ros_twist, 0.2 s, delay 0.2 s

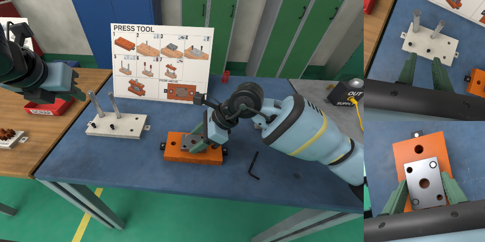R 508 7 48, 0 53 -85, 100 2 1, 58. L 493 323 207, 54 8 -84, 15 -99 1, 28. Base. Head 7 46. Camera 196 10 457, 69 8 -72, 12 -99 0

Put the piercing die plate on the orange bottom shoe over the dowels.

right_twist: {linear: {x: 0.002, y: 0.000, z: -0.004}, angular: {x: 0.00, y: 0.00, z: 0.00}}
right_gripper: {position: 0.080}
left_twist: {linear: {x: 0.000, y: 0.000, z: 0.000}, angular: {x: 0.00, y: 0.00, z: 0.00}}
left_gripper: {position: 0.028}
cmd_vel: {linear: {x: 0.000, y: 0.000}, angular: {z: 0.00}}
head: {pan: 0.00, tilt: 0.00}
